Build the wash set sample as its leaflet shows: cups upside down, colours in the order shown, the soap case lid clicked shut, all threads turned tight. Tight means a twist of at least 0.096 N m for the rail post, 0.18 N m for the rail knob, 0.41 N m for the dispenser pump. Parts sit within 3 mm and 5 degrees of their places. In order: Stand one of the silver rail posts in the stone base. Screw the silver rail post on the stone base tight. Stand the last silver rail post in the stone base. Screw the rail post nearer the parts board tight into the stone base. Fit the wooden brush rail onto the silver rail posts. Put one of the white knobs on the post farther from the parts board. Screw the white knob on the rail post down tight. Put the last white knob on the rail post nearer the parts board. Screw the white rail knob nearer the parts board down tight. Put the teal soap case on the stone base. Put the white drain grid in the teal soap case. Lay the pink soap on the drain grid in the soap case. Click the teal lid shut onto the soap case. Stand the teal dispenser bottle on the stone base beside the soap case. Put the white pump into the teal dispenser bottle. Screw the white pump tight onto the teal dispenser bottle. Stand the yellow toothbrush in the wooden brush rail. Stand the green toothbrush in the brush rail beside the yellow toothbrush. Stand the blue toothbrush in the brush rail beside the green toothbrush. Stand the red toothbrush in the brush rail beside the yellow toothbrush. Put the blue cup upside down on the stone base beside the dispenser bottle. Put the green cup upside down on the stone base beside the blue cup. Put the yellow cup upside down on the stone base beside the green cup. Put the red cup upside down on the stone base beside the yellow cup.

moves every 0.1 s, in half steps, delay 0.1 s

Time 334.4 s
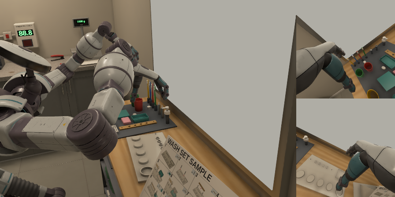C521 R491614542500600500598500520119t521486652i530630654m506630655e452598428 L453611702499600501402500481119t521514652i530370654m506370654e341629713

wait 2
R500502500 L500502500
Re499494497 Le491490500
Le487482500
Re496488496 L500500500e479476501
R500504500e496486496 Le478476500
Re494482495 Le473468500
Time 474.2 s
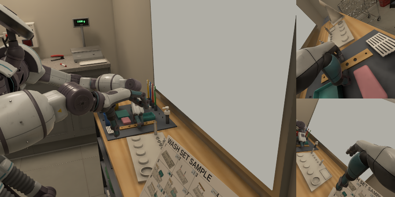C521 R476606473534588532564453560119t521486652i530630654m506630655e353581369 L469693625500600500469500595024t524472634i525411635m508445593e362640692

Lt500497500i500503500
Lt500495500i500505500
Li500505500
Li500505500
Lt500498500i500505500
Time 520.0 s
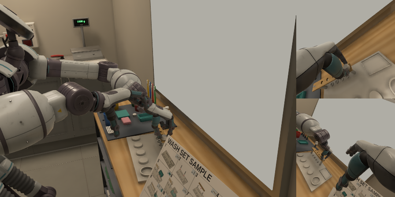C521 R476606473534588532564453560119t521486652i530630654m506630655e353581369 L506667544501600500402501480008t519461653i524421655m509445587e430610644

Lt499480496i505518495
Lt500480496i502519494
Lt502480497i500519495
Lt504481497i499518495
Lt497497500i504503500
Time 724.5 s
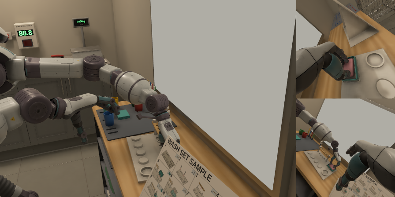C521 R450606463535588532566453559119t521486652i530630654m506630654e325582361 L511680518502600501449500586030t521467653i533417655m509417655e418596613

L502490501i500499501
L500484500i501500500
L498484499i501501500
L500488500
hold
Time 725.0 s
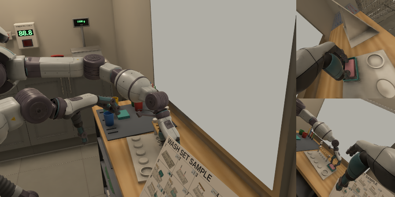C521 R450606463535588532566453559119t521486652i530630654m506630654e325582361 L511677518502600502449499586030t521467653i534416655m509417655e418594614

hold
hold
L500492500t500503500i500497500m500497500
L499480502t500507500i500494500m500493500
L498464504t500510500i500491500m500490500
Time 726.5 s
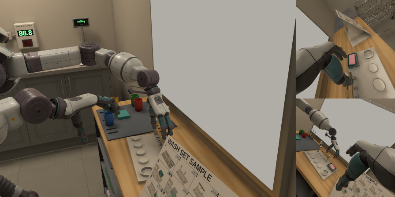C521 R450606463535588532566453559119t521486652i530630654m506630654e325582361 L500657541503600501451500587086t521495653i534389655m509389655e410581637

L453502602501504503500e447506587
L454502603501506503500e446506580
L454502603e440504579
L453502602498504504500e441506573
L453502602498504504500e438508569
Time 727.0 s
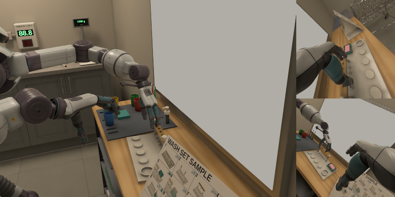C521 R450606463535588532566453559119t521486652i530630654m506630654e325582361 L488657568502600501454500589086t521495653i534389655m509389655e395581661

L454504600501504503500e436508565
L453502602501504503500e433508562
L453502602501504503500e433510557
L454502603499504502500e433508553
L453504602499504502500e427508552
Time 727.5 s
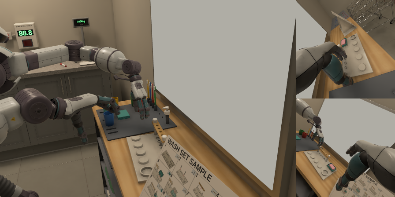C521 R450606463535588532566453559119t521486652i530630654m506630654e325582361 L475657595502600501458500591086t521495653i534389655m509389655e376583679

L453502602501504503500e427506547
L454502603501504503500e430506542
L454504598501504503500e433506537
L461512586499504502500e441508530
L469522567499504502500e457510520
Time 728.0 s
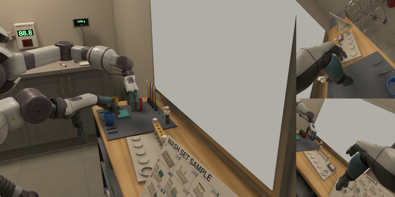C521 R450606463535588532566453559119t521486652i530630654m506630654e325582361 L462657622502600500461500592086t521495653i534389655m509389655e356585692

L481534544
L493530521
L498520508
hold
L500500500
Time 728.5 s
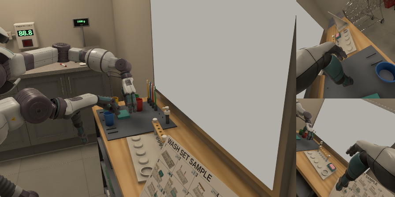C521 R450606463535588532566453559119t521486652i530630654m506630654e325582361 L458664630501600500462501593086t521495653i534389655m509389655e350588695

hold
L499502502t500501500i500498500m500498500
L495506513t500505500i500495500m500495500
L491510529500502500500t500508500i500492500m500492500
L486514547499504502500t500510500i500490500m500490500
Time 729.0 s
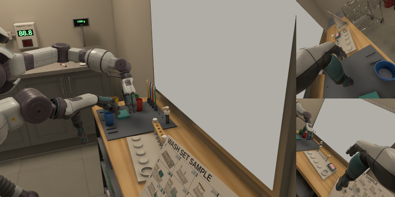C521 R450606463535588532566453559119t521486652i530630654m506630654e325582361 L458664632501600500462500593093t521499653i534386655m509385655e349588695

L481520560t500510500i499492501m500489500e477504508
L478526575502502501500t500509499i499494500m500491500e469504511
L476528583502504501500i500495499e469506511
L474530583e472510510
L475528582500504500500e470508509
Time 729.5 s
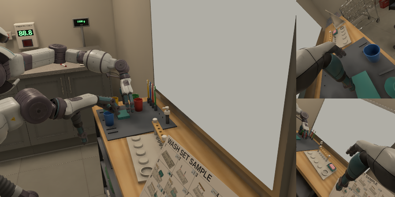C521 R450607463535588532566453559119t521486652i530630654m506630654e325582361 L452671650500600500466500594119t521512652i533373655m509372655e342590698

L478524572500504500500
L481520560501504503500
L486516543
L494510528
L497506514
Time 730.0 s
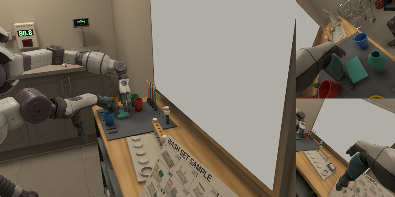C521 R450606463535588532566453559119t521486652i530630654m506630654e325582361 L447676667499600500468500595119t521513652i534372654m509372655e337593700

hold
hold
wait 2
L493512492
L484526483501500498500
L480540478
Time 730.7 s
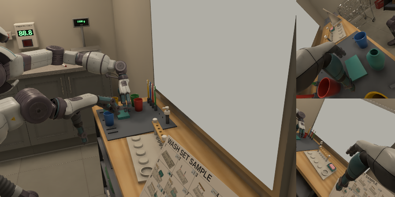C521 R450606463535588532566453559119t521486652i530630654m506630654e325582361 L446677667499600500468499595119t521513652i534372654m509372655e336593700

L483546482499500497500e492508502
L489544487
L496532495
L499518497
hold
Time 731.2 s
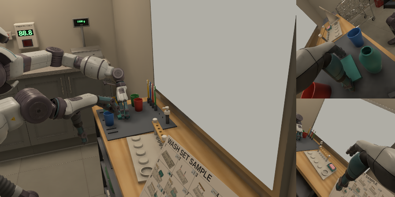C521 R450606463535588532566453559119t521486652i530630654m506630654e325582361 L443688663501600500468500595119t521513652i534372654m509372655e335596700

hold
hold
Lt500498501i500505501m500503500
Lt500496501i500507501m500504500
Lt500495501m500504500
Lt500494501i500503500m500504500
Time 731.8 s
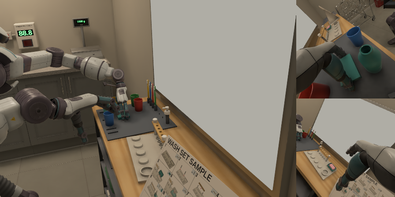C521 R450606463535588532566453559119t521486652i530630654m506630654e325582361 L442689663501600500468500595116t521511653i534377655m509374655e335596700

Li500503500m500504500
Lt500498501m500504500
Lt500503500i500498500m500504500
Lm500505500
Li500499500m500499500
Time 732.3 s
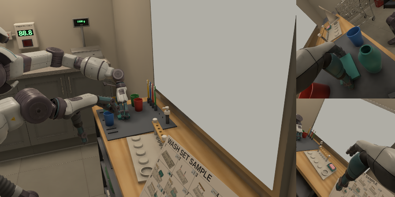C521 R450606463535588532566453559119t521486652i530630654m506630654e325582361 L442689663501600500468500595108t521508654i534379655m509380655e335596700

Lt500491502i500505501m500503500
Lt500480504i499511501m500508500
Lt501472504i499514502m500513500
Li499512501
Lm499513500
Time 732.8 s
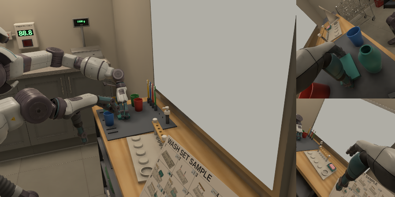C521 R450606463535588532566453559119t521486652i530630654m506630654e325582361 L442689663501600500468500595102t521504654i533382655m509382655e335596700

L500496500
L500486500
L499470502m500513499
L498456499
L498436499
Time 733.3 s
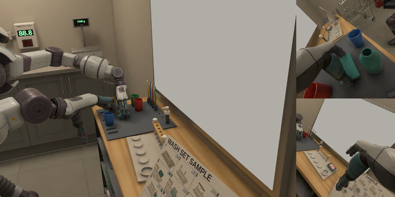C521 R450606463535588532566453559119t521486652i530630654m506630654e325582361 L442684663501600500468500595102t522504654i533382655m509382655e334595700

L500416500e488470505
L502400501t499476502e488464505
L501394498e491468504
L505406487e502476501
L515424467e513480498
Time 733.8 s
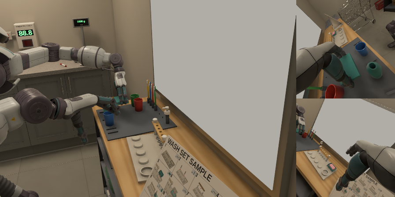C521 R450607463535588532566453559119t521486652i530630654m506630654e325582361 L443660663501600500468500595101t521504654i533382655m509382655e330588702

L528452443499502502500e532486492
L538480420e550494486
L546494405500502500500e560498482
L546500400500502500500e566500478
L546500400500502500500e568500475
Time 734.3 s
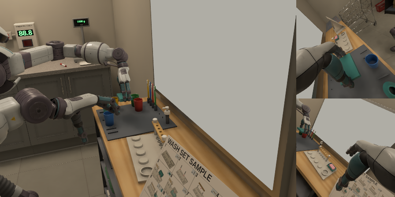C521 R450607463535588531566453559119t521486652i530630654m506630654e325582361 L452651643500600500470500595101t521504654i533382655m509382655e340584699

L546498400e567498472
L545498399498502499500e569498469
L544502401498504499500e568500466
L546502402e574498460
L548500401501502498500e574498455
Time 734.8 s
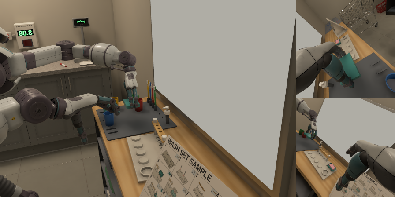C521 R450606463535588531566453559119t521486652i530630654m506630654e325582361 L464651616499600500472500596101t521504654i533382655m509382655e359584691

L546500400501502498500e570498454
L545498399e573498448
L544500401498502499500e569498446
L545500399e570500440
L546498400499502497500e567500438
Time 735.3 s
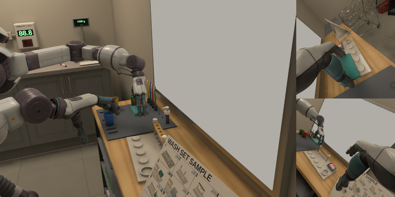C521 R450606463535588531566453559119t521486652i530630654m506630654e325582361 L477651589499600500474500596101t521504654i533382655m509382655e380583677

L546498400e568500432
L546500402501502498500e565500428
L546498400e564500423
L544500401498502499500e560502421
L544500401498504499500e555502418
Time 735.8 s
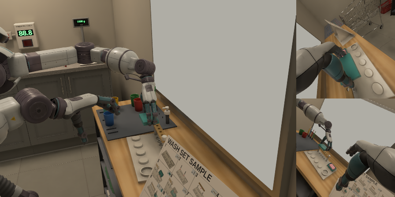C521 R450606463535588531566453559119t521486652i530630654m506630654e325582361 L490651562499600501475499597101t521504654i533382655m509382655e398583657

L546502402e553504413
L546498400e552504407
L545500399501502498500e544504405
L544500401e542506400
L544506405499502497500e538510398
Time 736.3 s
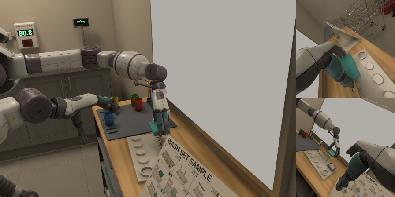C521 R450606463535588531566453559119t521486652i530630654m506630654e325582361 L502651535499600500478499598101t521504654i533382655m509382655e413584632

L540514412499502497500e533514400
L532534431e521524418
L520564458e514540444
L508586484e503550472
L503588499e500550487
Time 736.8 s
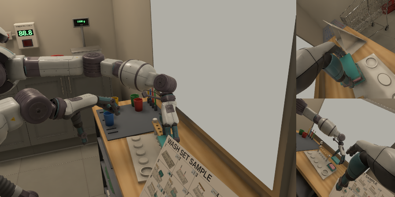C521 R450607462535588532566453559119t521486652i530630654m506630654e325582361 L511661516499600500479500598101t521504654i533382655m509382655e420590608

L503572504e498540492
L499556502e498532495
L498532499
hold
Lt500478503i500512501m500513500
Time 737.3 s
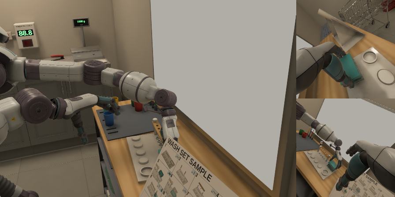C521 R450606463535588532566453559119t521486652i530630654m506630654e325582361 L511676516500600500479500598101t521504654i533382655m509382655e419600605

hold
hold
hold
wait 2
L502502501500502500500
L502506501
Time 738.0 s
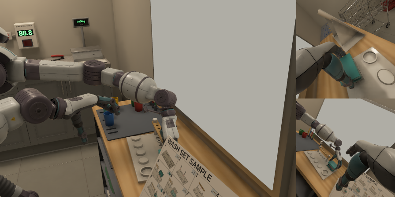C521 R450606463535588532566453559119t521486652i530630654m506630654e325582361 L511676516500600500479500598102t520505654i534383655m509383655e419600605

L502510501
L503510499501500498500
L503510499
L502508501501500498500
L502510501
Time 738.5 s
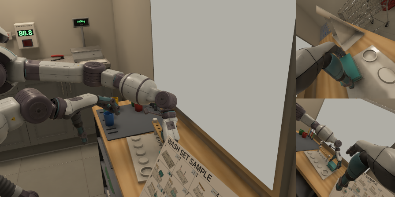C521 R450606463535588532566453559119t521486652i530630654m506630654e325582361 L511679517501600500480500598102t520505654i534383655m509383655e419602604

L500510500
L500510500
L500510500
L500512500
L500510500
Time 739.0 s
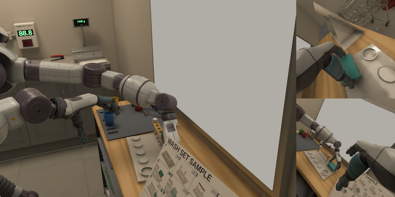C521 R450606463535588532566453559119t521486652i530630654m506630654e325582361 L512681517501600501480500598102t520505654i534383655m509383655e419603604

L499506502
hold
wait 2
L502506501t502477503m499512500
hold
L500506500
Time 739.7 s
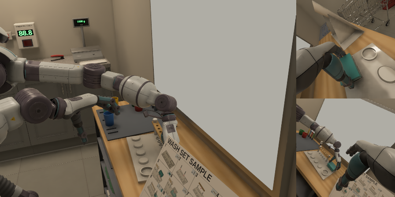C521 R450606463535588532566453559119t521486652i530630654m506630654e325582361 L512682517502600501480500598102t520505654i534383655m509383655e419604603

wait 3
L500510500
L500514500
L500518500
L500520500
L502520501
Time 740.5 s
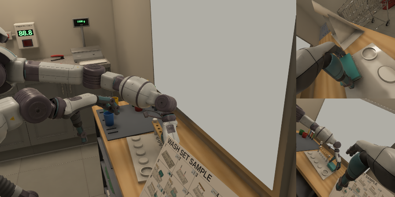C521 R450606463535588532566453559119t521486652i530630654m506630654e325582361 L512683517502600500480500598102t521505654i534383655m509383655e419605603

L501520503
hold
L502522501
Lt501475503i499511501
L501524503
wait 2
L503504499500500500500t501481503i500508501m500508500
Lt500494501i500503500m500503500
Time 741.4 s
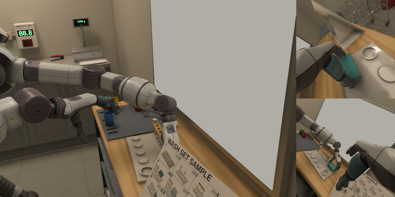C521 R449606463535588532566453559119t521486652i530630654m506630654e325582361 L512683517502600500480500598102t521505654i533383655m509383655e419605603

Lt500501500i500499500m500499500
hold
Lt499500500i500499500m500499500
Lt500499500i500499500m500499500
Lt500501500i500497500m500497500
hold
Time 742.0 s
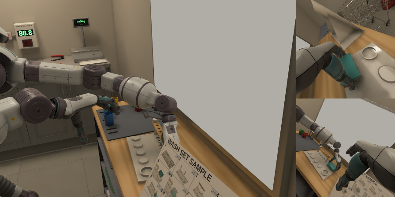C521 R450606463535588532566453559119t521486652i530630654m506630654e325582361 L512683517502600500480500598107t521509653i533381655m509381655e419605603

Li500499500
Lt500499500
hold
L499500502
L499496502502500501500
L499476502i500499500
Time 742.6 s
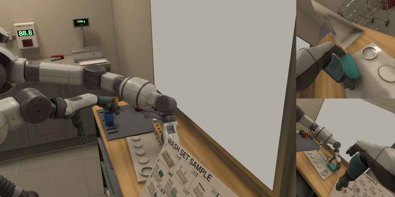C521 R450606463535588532566453559119t521486652i530630654m506630654e325582361 L512683517502600500480500598110t521509653i534379655m509379655e419606603

L498454499t500501500i500497500m500496500
L500428500i500496500e504458514
L497416501e505448516
L492418516e500450534
L478436536e492462557
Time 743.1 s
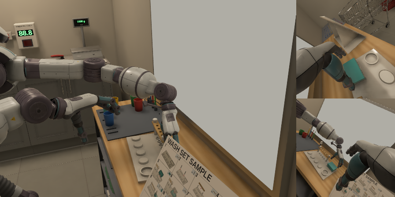C521 R450606463535588532566453559119t521486652i530630654m506630654e325582361 L511667517502600501480499598115t521510653i534374655m509375655e420597607

L466460564e480474584
L456484583e471486600
L450498594499502502500e465494604
L446500596e459496603
L447500594e454496598
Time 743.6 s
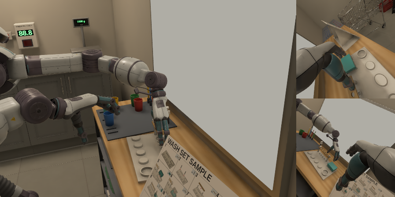C521 R450606463535588532566453559119t521486652i530630654m506630654e325582361 L500659537502600501481499598115t521510653i534374655m509375655e414590629

L446502593e450498594
L445502595e448498590
L446500596e447498583
L446504596e442500580
L447502594e439500576
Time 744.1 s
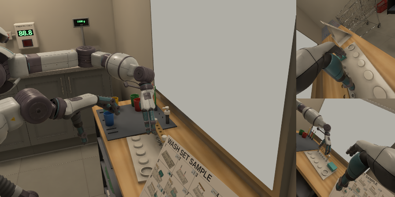C521 R450606463535588532566453559119t521486652i530630654m506630654e325582361 L485659562502600501481500598115t521510653i534374655m509375655e399588655

L446504596e436502573
L446502596e434500569
L446500596e431500565
L446502596500502504500e432502559
L446502596e430500555
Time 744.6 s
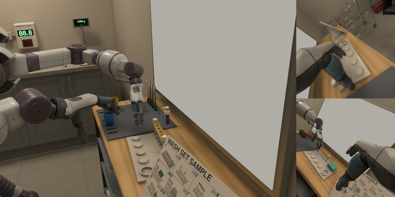C521 R450606463535588532566453559119t521486652i530630654m506630654e325582361 L471659587502600501481500598115t521510653i534374655m509375655e381588676

L447502594501500503500e430500551
L447500594e426500549
L447500594e426500545
L446500593e426500540
L450502589e432500534
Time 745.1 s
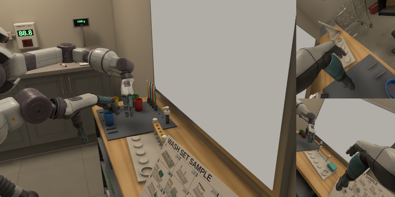C521 R450606463535588532566453559119t521486652i530630654m506630654e325582361 L456658613501600501481500598115t521510653i534374655m509375655e360588690

L458512575e443502526
L468520556
L483528532
L495530513
L501520503
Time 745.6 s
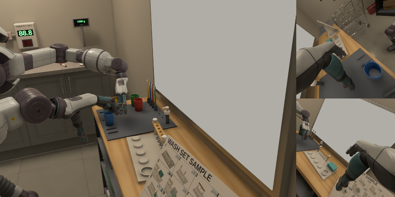C521 R450606463535588532566453559119t521486652i530630654m506630654e325582361 L447663628501600500481500598115t521510653i534374655m509375655e346589697

L500508500
hold
hold
hold
hold
Li498499500m500507500
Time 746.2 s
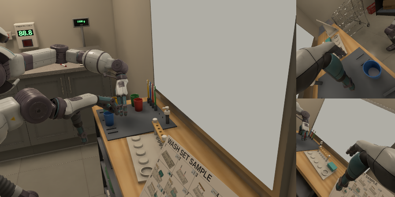C521 R450606463535588532566453559119t521486652i530630654m506630654e325582361 L447665628500600501481499598115t521510653i534374655m509375655e346590697

Lt500501499i494498499m498534492
Lt500503499i491497498m498562467
Lt500504499i491498498m500558448
Lm502532454
hold
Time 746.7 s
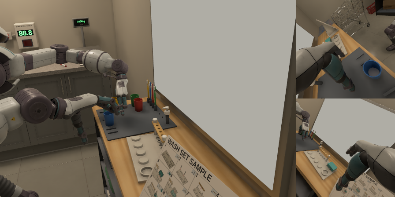C521 R450606463535588532566453559119t521486652i530630654m506630654e325582361 L447665628500600501481499598084t521513652i523376655m508442612e346590697

Lm500503491
Lm500501494
hold
hold
hold
